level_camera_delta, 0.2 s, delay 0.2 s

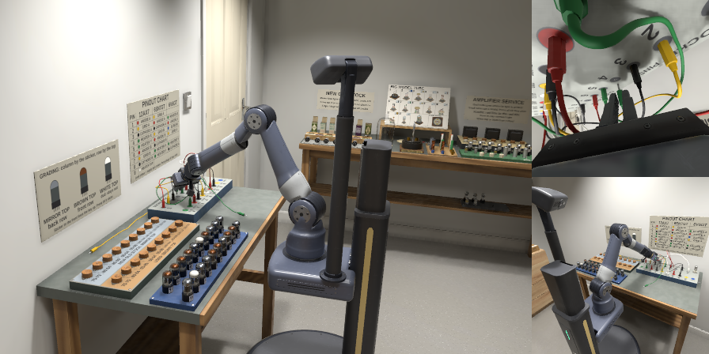R -351 680 2013, -45 65 61, -81 1 -59, 10. Base. Camera 767, 1 29 96, 100 -3 0

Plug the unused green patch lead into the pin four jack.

R502508501501500500490
